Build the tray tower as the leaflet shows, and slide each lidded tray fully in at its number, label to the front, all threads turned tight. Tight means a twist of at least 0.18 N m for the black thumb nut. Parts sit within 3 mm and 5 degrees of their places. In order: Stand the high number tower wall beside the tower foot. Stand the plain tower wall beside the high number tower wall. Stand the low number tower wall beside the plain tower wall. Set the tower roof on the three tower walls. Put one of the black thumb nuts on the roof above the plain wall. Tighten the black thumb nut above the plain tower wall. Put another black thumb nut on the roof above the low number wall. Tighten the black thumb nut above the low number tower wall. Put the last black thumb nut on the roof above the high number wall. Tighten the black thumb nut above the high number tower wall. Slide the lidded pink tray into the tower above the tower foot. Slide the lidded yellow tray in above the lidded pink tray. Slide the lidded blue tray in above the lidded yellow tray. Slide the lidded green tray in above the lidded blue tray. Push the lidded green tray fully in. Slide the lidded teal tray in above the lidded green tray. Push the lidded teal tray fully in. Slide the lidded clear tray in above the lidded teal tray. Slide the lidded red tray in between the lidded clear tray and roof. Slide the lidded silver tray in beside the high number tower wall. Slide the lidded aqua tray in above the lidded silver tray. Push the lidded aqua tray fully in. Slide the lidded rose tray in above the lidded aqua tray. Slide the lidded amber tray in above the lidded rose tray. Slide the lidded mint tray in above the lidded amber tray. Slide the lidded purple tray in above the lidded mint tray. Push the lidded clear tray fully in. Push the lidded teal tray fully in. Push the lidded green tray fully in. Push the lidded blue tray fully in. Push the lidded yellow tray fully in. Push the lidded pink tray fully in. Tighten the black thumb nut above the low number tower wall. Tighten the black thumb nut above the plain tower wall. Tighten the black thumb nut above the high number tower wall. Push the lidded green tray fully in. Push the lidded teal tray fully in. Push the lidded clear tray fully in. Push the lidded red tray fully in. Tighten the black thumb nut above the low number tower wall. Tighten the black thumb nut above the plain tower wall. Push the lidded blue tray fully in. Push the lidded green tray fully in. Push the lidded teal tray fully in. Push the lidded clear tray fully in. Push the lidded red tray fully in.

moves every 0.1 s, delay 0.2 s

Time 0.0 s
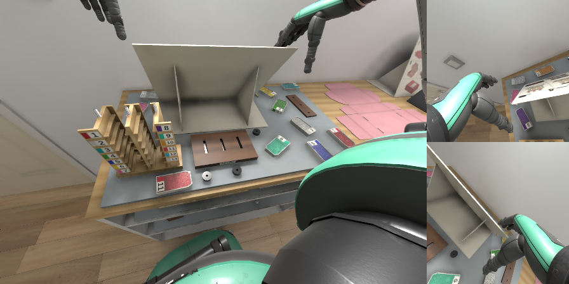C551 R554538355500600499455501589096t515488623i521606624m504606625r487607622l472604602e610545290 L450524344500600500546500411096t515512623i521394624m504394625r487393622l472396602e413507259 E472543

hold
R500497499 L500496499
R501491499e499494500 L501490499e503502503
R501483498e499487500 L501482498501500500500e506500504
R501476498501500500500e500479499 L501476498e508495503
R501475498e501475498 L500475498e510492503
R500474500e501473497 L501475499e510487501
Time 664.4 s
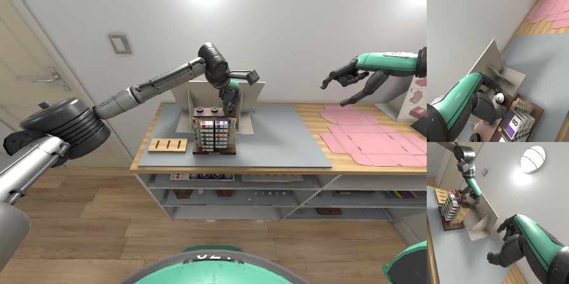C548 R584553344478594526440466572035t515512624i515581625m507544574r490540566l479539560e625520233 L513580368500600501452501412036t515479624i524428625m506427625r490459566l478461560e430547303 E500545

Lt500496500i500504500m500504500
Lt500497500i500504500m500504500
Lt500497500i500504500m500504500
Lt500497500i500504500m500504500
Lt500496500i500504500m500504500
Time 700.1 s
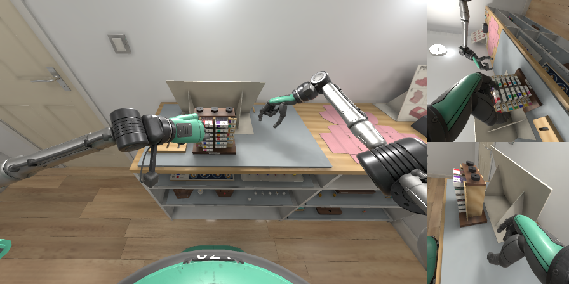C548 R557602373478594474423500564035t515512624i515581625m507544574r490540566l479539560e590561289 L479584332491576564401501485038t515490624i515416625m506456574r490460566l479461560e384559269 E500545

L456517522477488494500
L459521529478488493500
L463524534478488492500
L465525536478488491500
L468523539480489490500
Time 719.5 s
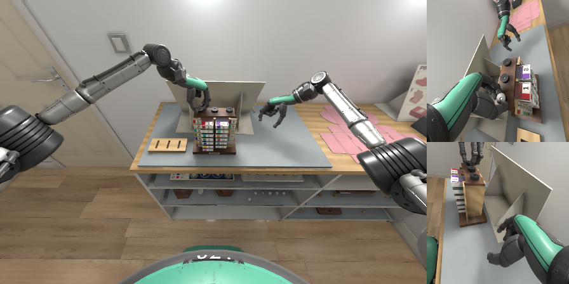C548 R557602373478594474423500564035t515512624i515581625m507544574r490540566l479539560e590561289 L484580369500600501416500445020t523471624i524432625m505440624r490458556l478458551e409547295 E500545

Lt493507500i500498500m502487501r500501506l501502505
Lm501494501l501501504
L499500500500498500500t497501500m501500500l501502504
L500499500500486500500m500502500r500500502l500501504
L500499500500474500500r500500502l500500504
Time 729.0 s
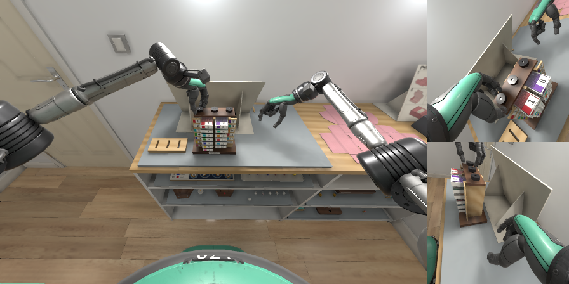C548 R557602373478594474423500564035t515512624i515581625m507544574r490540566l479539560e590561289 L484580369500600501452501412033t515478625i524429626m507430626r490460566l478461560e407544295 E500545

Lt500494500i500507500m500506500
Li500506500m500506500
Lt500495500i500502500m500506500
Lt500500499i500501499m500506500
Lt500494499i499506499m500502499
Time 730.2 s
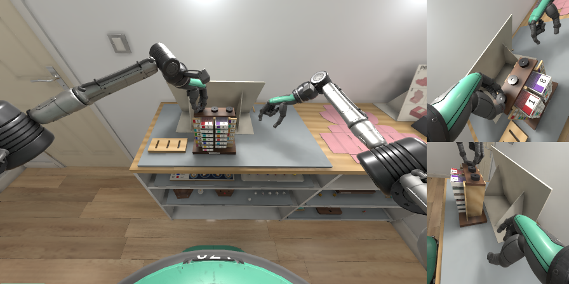C548 R557602373478594474423500564035t515512624i515581625m507544574r490540566l479539560e590561289 L484580369500600501451501413017t515470624i524436626m506440625r490460563l479461557e407544295 E500545

L500499500500524500500t500476492i498515495m500508497l500500498
L501499500500522500500t498474490i497517494m500508497r500499497l500499498
L501499499500519500500t496472489i497518493l500499498
L501499499500512500500t494472489i498519493
Lt492473489m500505497r500499499l500499499
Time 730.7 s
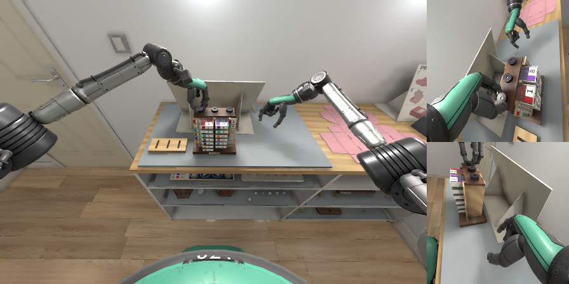C548 R557602373478594474423500564035t515512624i515581625m507544574r490540566l479539560e590561289 L484580369500600501423501437016t521470625i524435626m506443624r490460559l479461553e408546295 E500545

hold
Lt490473489r499499499l500499499
Lt493480493i497514496m500504498
Lt497493499i499505499m500501500r500500499
Lt500501500i499499500m500499500r501500501l500501501
Lt500501500i500499500
Lt500502500i500498500m500498500r500500501
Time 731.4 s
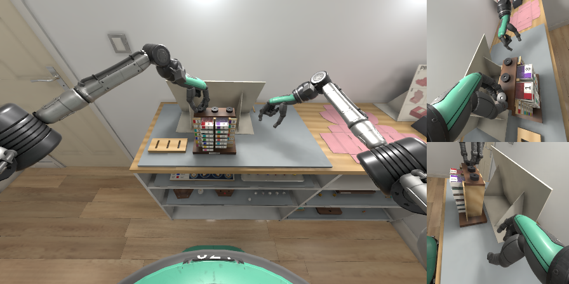C548 R557602373478594474423500564035t515512624i515581625m507544574r490540566l479539560e590561289 L484580369500600501417501445017t522471625i525434626m506443624r490458556l478459551e409546295 E500545

L500500499500500501500t499502500i500498500m500497500
Lt498505499i500495499m500491500r500501501l501500501
Lt495508499i499494499m501484500r500500503l501501502
Lt494505500i499496499m501483501r500501504l501501505
Lm501489501
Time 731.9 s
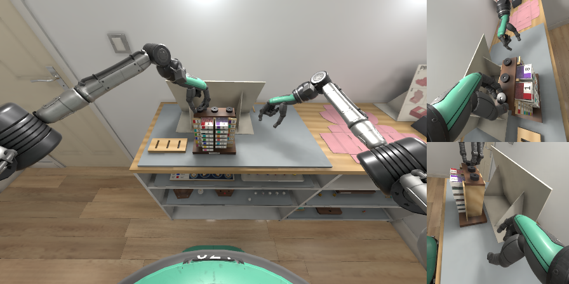C548 R557602373478594474423500564035t515512624i515581625m507544574r490540566l479539560e590561289 L484580369499600501417500445026t522475624i525430626m506437624r491459558l478460553e409546295 E500545

L500500500500498500500t497500500m500499501
L500499500500486500500m500503500r500500502l500500502e495495498
L499499500500474500500t499500500l500500502
L500499500500469499500t499500500m500502500r500500502
L500499500500470499500r499500502
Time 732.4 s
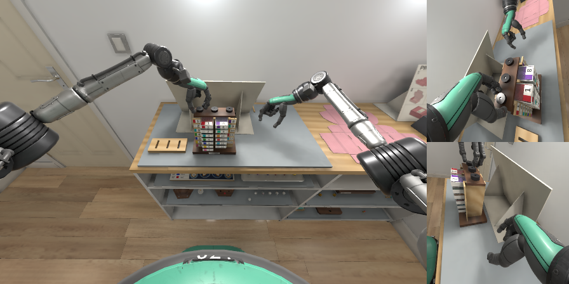C548 R557602373478594474423500564035t515512624i515581625m507544574r490540566l479539560e590561289 L484580369499600500425500434037t516479624i524427625m507426625r491459562l479461558e408546295 E500545

L500499500500480500500l500500501
Lr500500502
hold
hold
L501500498
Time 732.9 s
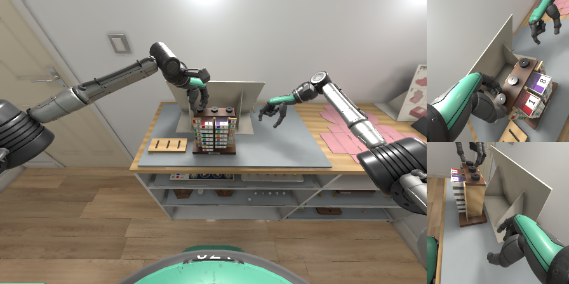C548 R557602373478594474423500564035t515512624i515581625m507544574r490540566l479539560e590561289 L484580369500600500452500412036t515479624i524427625m507428625r490460565l478461560e407544295 E500545

L502500497t500498500i500502500m500503500
L502501498t500496500i500505500m500505500
Lt500496500
Lt500496500i500505500m500505500
Lt500496500i500505500m500505500
Li500505500m500505500
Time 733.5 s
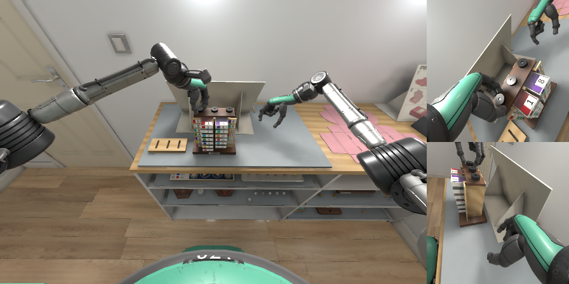C548 R557602373478594474423500564035t515512624i515581625m507544574r490540566l479539560e590561289 L484580369500600500452500412029t515476624i524431625m507432625r490460566l478461560e407544295 E500545

Lt499496500i500505500m500505500
Lt499496500i499500500m499500500
Lt500495499i499503499m500502499
Lt502485496i499508498m499507497r500500498l501500498
Lt503477492i499513496m500513495r500500497
Lt503475491i498514495m499513494l501500497
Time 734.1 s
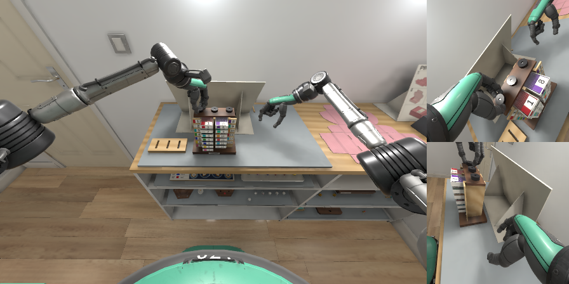C548 R557602373478594474423500564035t515512624i515581625m507544574r490540566l479539560e590561289 L484580369500600500452500412020t515471624i524436626m506436625r490460565l479461559e407544295 E500545

Lt503474490i498515495m499514494r500500497
Lr500500497l501500497
L500499499500502500500m500513495
L500499499500510500500i497515495r500500497l500500498
L500499500500518500500l500500498
L500499500500522500500
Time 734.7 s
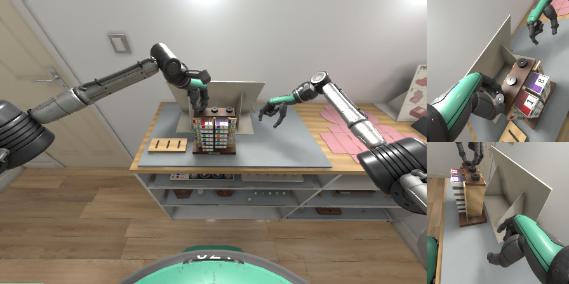C548 R557602373478594474423500564035t515512624i515581625m507544574r490540566l479539560e590561289 L484580369500600500449500414017t515470624i525437625m506438625r491460561l480461555e407544295 E500545

L500499499500523500500t500478492i497514495m500510495r499499498l500499498e501499501
L500499499500522500500t497482494i498512496m500507497
L501499499500519500500t495480493i497513496m500507497
L501499499500511500500t494477491i497515495m500508496r500499499l500499499
Lt493474490i497516495m500508496r500499499
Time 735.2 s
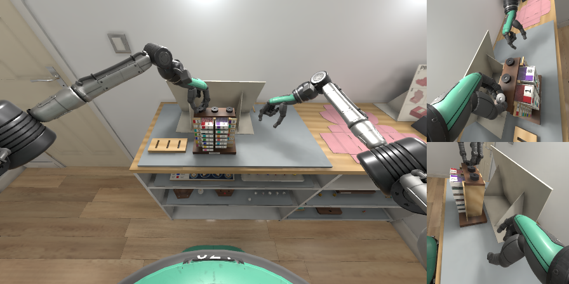C548 R557602373478594474423500564035t515512624i515581625m507544574r490540566l479539560e590561289 L484580369500600500420500439016t522470624i524437625m506441624r490459558l479460552e407545295 E500545

L501499499500501500500t492475490l500499499
Lt491475490r500499499
L501499499500503500500
L500499500500513500500
L500499500500523500500t490475490r500499499
L501499499500518500500
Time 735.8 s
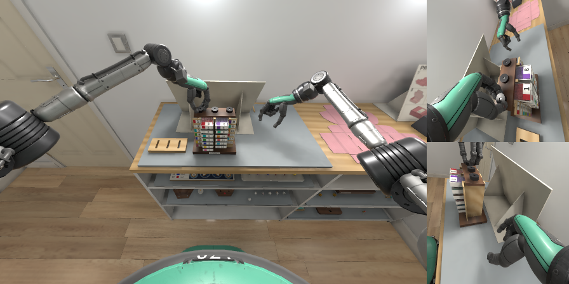C548 R557602373478594474423500564035t515512624i515581625m507544574r490540566l479539560e590561289 L484580369500600500416500445016t522469624i523436626m505441624r490458556l478459551e409545295 E500545

Lt487475490i498517494m501507497
hold
Lt485475490m501506498
Lt487476490i498516494m501505497
Lt494489497i499508498m500502499
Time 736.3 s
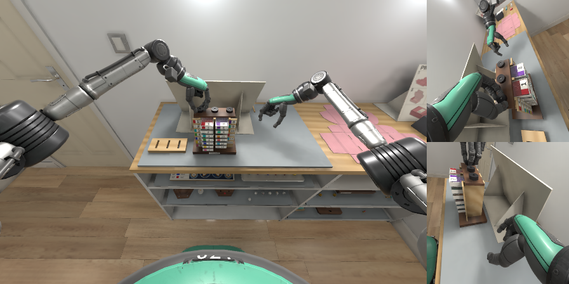C548 R557602373478594474423500564035t515512624i515581625m507544574r490540566l479539560e590561289 L484580369500600500407500464015t523469624i523436626m505443624r490457556l478459551e412546297 E500545

Lt501500500i500499500m500499500
Lt500501500
L501500499t498501500i500498500m500497500
Lt497502500i500498500m500496500
Lt498503500i500497500m500495500
Lt495509500i500493499m501488500r500501502l501502502
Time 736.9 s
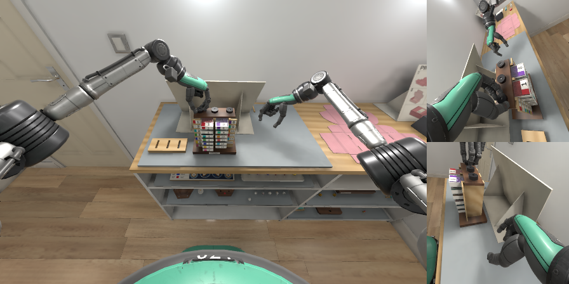C548 R557602373478594474423500564035t515512624i515581625m507544574r490540566l479539560e590561289 L484580369500600500406500465019t526472624i523434626m505442624r490457556l478459551e412546297 E500545

Lt494507500m501486500r500502506l501502505
Lt493504500i500496499r500502504l500501504
Lt495500500i500499500m501497501r500502506l500501503
L500497500t497500500r500501505l500500502
L500492500t499501500i500499500
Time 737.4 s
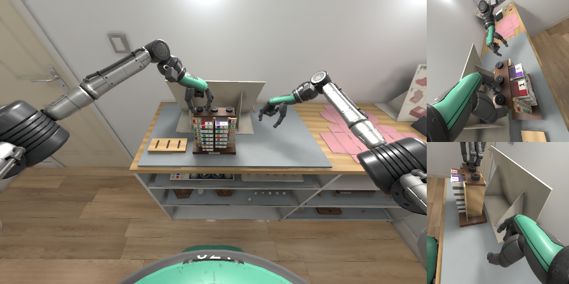C548 R557602373478594474423500564035t515512624i515581625m507544574r490540566l479539560e590561289 L484580369500600500406500465038t518479624i523427625m506426624r490459560l479460555e412546297 E500545

L502488500500498500500t499501500l500500502
L505486500500493500500r500500502
L510489499500486500500l500500502
L515494499501478500500
L518498499501473500500e500492501
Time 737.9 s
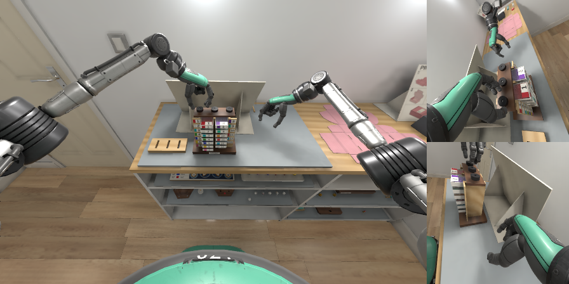C548 R557602373478594474423500564035t515512624i515581625m507544574r490540566l479539560e590561289 L485576369500600500408500461039t515480624i523426625m506427625r490460565l478461558e412544297 E500545

L520499499500472500500l501500501e504490503
L519500500500473500500
L518501500500474499500
L514504500500480499500
L508510499500488500500
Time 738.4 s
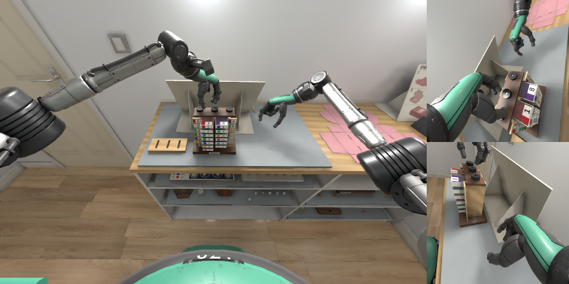C548 R557602373478594474423500564035t515512624i515581625m507544574r490540566l479539560e590561289 L495575369499600500435500424039t515480624i523426625m506427625r490460566l479461559e414540299 E500545

L503512499
L500511500
L499506500
L500502500
hold
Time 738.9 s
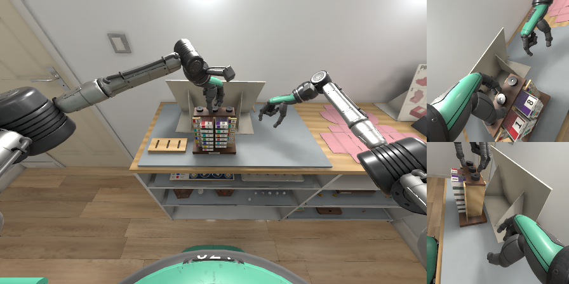C548 R557601373478594474423500564035t515512624i515581625m507544574r490540566l479539560e590561289 L499579368500600500452500412039t515480624i523426625m506427625r490460566l479461560e417541300 E500545

hold
Lm500501500
L500500499t500495500i500504500m500505500
L501500499m500505500
Li500504500m500505500
L501499500500501500500t500496500i500504500m500505500
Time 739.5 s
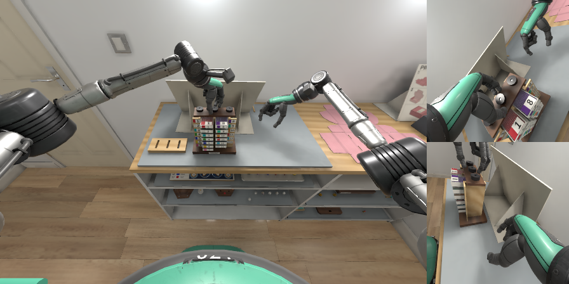C548 R557602373478594474423500564035t515512624i515581625m507544574r490540566l479539560e590561289 L499580368500600500452500412037t515479624i523427625m506428625r490460566l479461560e417542300 E500545

L500499500500509500500i500504500m500505500
L500499499500518500500t500496500i500504500m500505500
L499500499500523500500t500496500i500504500m500500499
L500500500500523500500t500496500i500504500
L500499500500521500500t500501500i500504500
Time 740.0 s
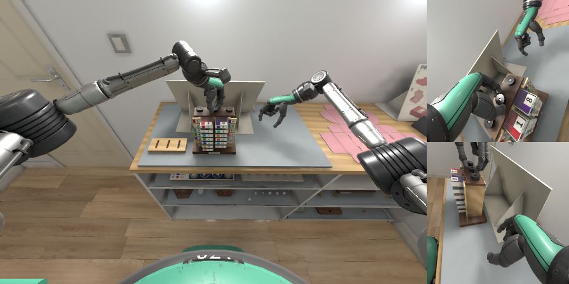C548 R557602373478594474423500564035t515512624i515581625m507544574r490540566l479539560e590561289 L499580368500600500441500420024t515473624i523433625m506435626r490460566l479461560e416542300 E500545

L500499499500519500500t500496499i500501500m500504499r500500499e503500501
L500500499500511500500t501485495i499505498m500509498r500500497l500500498
L500500500500504500500t501476492i499509497m499512496
Lr500500497l501500497
Li499509497m499511496r500500497
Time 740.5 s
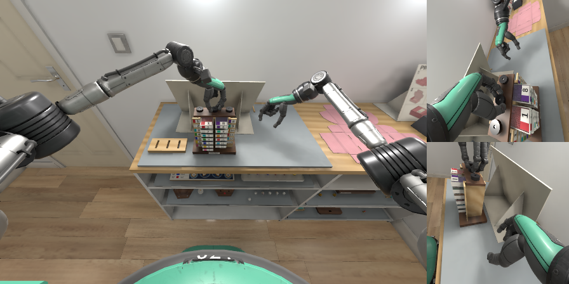C548 R557602373478594474423500564035t515512624i515581625m507544574r490540566l479539560e590561289 L499580368499600500417500445020t516471624i524436625m506436625r490460565l479461559e417543300 E500545

L500499500500503500500t500476491i498511496m500512495r500500497l501500498
L499500500500521500500t500475491m500513495r500500497l500500498
L499500500500537500500r500500497l500500498
L500499500500529500500i498512496l500500498
L501500499500512500500t494475490i498514496r500499497l500499498
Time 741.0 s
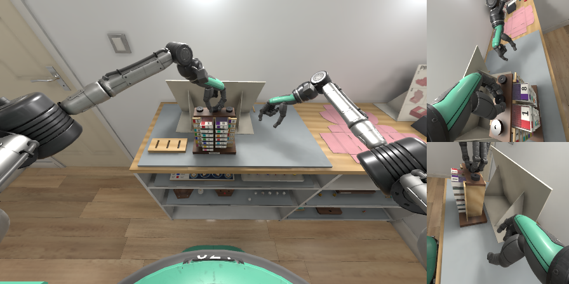C548 R557602373478594474423500564035t515512624i515581625m507544574r490540566l479539560e590561289 L499580368500600500410500456018t518469624i523436625m506436625r491460561l479461555e419544300 E500545

hold
hold
Lt493475490r499499499l500499498
L500500500500511500500
L499500500500529501500
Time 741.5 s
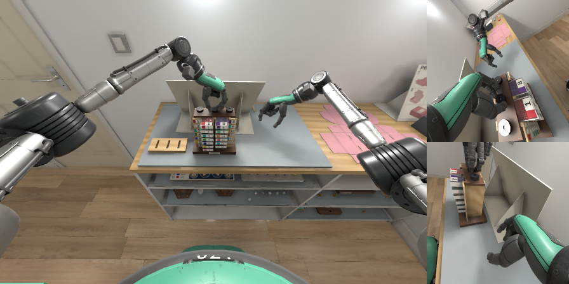C548 R557602373478594474423500564035t515512624i515581625m507544574r490540566l479539560e590561289 L499580368500600500402500480017t520469624i523436625m505438625r491459557l479460553e424545302 E500545

L500500500500535501500t494476490r500499499l500499499
L501500499500522500500
L500500499t490476490m501508496r500498499
hold
L500500499500501501500
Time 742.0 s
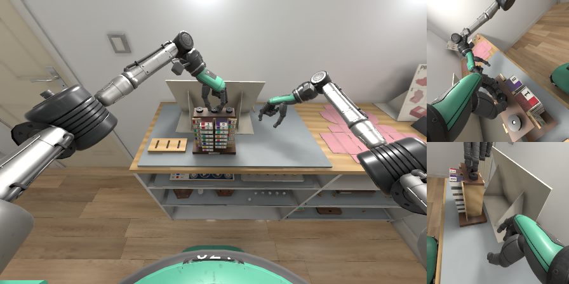C548 R557602373478594474423500564035t515512624i515581625m507544574r490540566l479539560e590561289 L499580368500600500401500517016t522469624i523435626m505441624r490458556l478458551e435542304 E500545

L500500499t487476490i499516494
hold
Lt494486496i499510497m501505498
Lt499497499i499501500m500501500
Lt500501500i499499501m500499500
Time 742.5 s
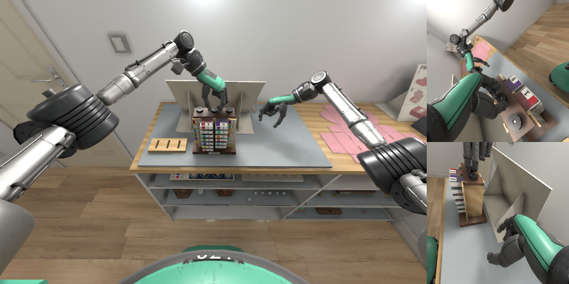C548 R557602373478594474423500564035t515512624i515581625m507544574r490540566l479539560e590561289 L499580368500600500402500518016t521468624i524435625m505440624r490457556l478458550e436542304 E500545

Lt500501500i499498500m500498500
Lt499502500i499498500m500497500
Lt499502500i499498500m500496501
Lt497508500i500493500m500489501r500502502l500501502
Lt495507500i500495499m501488500r500501504l500501503
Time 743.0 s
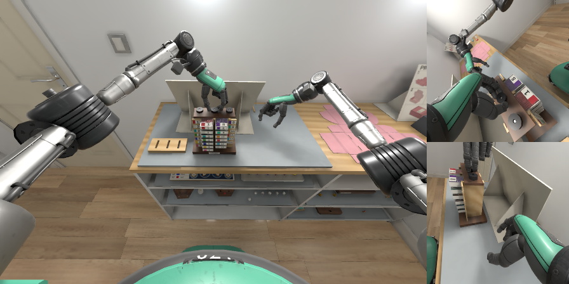C548 R557602373478594474423500564035t515512624i515581625m507544574r490540566l479539560e590561289 L499580368500600500402499518021t522471624i523431626m505438624r490457556l478458550e436542304 E500545

Lt495506500i501498499m501491500r500503505l501502506
Lt496502500m501497500r500501506l500501503
L500498500t497504500i500498500m500498500
L500495500m500499500r500500504l500500502
L500491500i500498500
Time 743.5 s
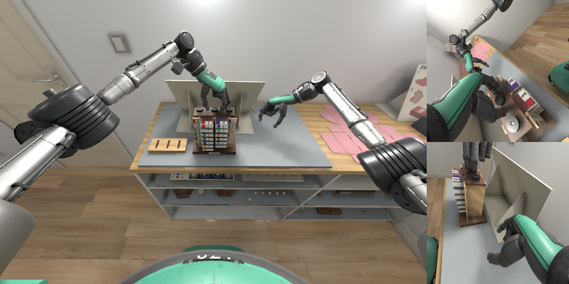C548 R557602373478594474423500564035t515512624i515581625m507544574r490540566l479539560e590561289 L499580368499600500402499519037t517479624i524427625m506426625r490460562l478460555e436542304 E500545

L500486499r500500502
L500482499l500500502
L500478500r500500501
L500478500
L500487499l501501501
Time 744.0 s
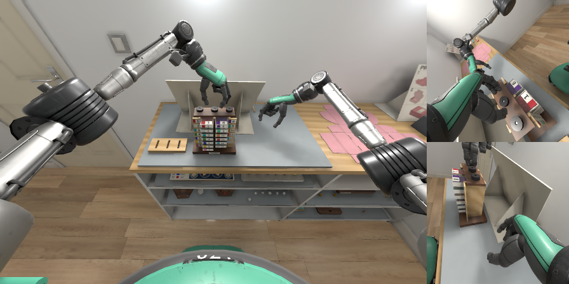C548 R557602373478594474423500564035t515512624i515581625m507544574r490540566l479539560e590561289 L499573368500600500402499519042t515482624i524425625m506425625r490460566l478460558e437539305 E500545

hold
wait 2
Lt500502501i500497501m500502500
Lt500510502i498488502m499515491
Lt499521501i495477501m499527474
Lt500526498i493475498m500526461
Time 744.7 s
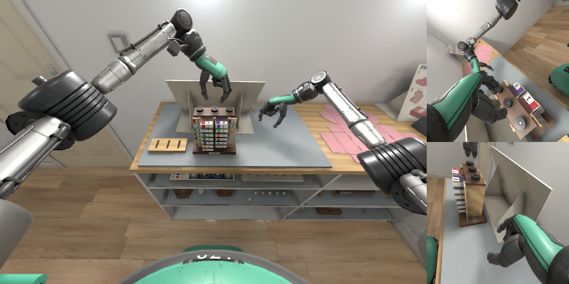C548 R557602373478594474423500564035t515512624i515581625m507544574r490540566l479539560e590561289 L499569368500600500402499519042t515482624i524424625m506425625r490460566l479461559e438537305 E500545

Lt500521497i494482496m501516465
Li496492497m501505476
hold
Lm500500494
Lt500499500i499498499
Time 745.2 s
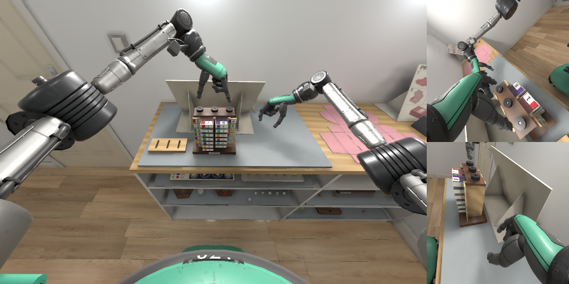C548 R557602373478594474423500564035t515512624i515581625m507544574r490540566l479539560e590561289 L499569368500600500402499519070t515511623i516397625m506456580r490460566l479461559e438537305 E500545

L504499500501500500500i500498499e499497499
L509498499503499499500t500495501i500501500e496499499
L515497496507499499500e490503498
L520498491510499498500t500494501i500499500e484505498
L522501483512498498500t500494501i500501500e478510497
